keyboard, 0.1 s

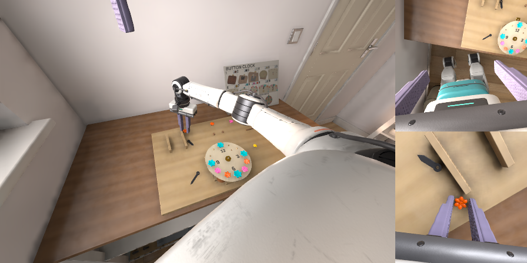R -70 508 538, 0 100 0, -92 0 40, 29. L -139 12 152, 0 100 0, 80 0 60, 128. Base. Camera 542, 0 70 72, 100 0 0

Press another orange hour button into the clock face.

R> x15
